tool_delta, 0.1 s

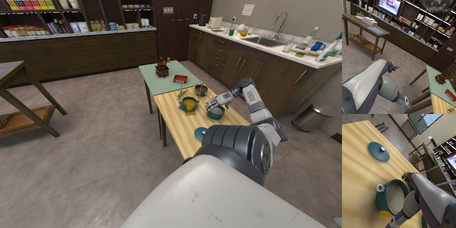R 320 540 573, -10 98 15, -97 -7 -22, 96, tips 15 -30 112, 21 121 114, 4 121 116, -12 123 111, -28 118 91. L -494 167 192, 46 50 74, 86 -4 -51, 96, tips 15 12 123, 21 -106 124, 4 -106 125, -13 -107 122, -28 -104 102. Base. Head -52 45. Camera 594, 0 71 70, 100 0 0

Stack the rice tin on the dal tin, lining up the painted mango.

R502499512500500500500t500503502i500496503m500495504r500495504l500496504 L500500500
